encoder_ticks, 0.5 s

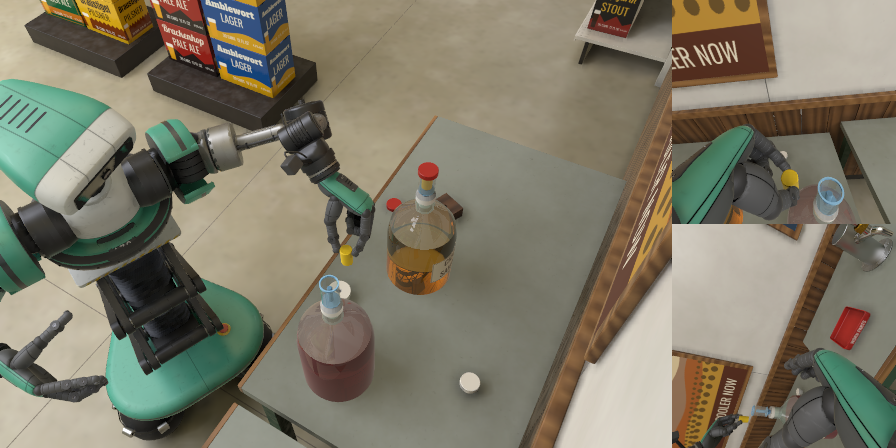R joints 41 55 6 132 -92 50 -70, 493 -136 423, 12 98 17, 94 -6 -34, 96, tips 15 -12 123, 21 106 124, 4 106 125, -13 107 122, -28 104 102. L joints 123 67 -65 99 -106 92 -103, 585 332 412, 32 -37 -87, -76 -65 -1, 10, tips 15 -27 125, 16 -61 126, 6 -44 69, -10 -41 61, -21 -41 55. Torso joints 132. Base. Camera 1092 7 1252, -53 32 -79, 57 82 -5
2513,2670,2120,3549,1006,2615,1249,96,15,-12,123,21,106,124,4,106,125,-13,107,122,-28,104,102,3442,2815,1308,3174,842,3090,878,10,15,-27,125,16,-61,126,6,-44,69,-10,-41,61,-21,-41,55,132,0,0,2048

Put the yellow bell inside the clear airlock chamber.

2513,2670,2121,3549,1006,2615,1249,96,15,-12,123,21,106,124,4,106,125,-13,107,122,-28,104,102,3455,2793,1321,3179,859,3111,887,0,17,-33,124,16,-55,124,6,-44,68,-11,-42,60,-21,-41,55,132,0,0,2048
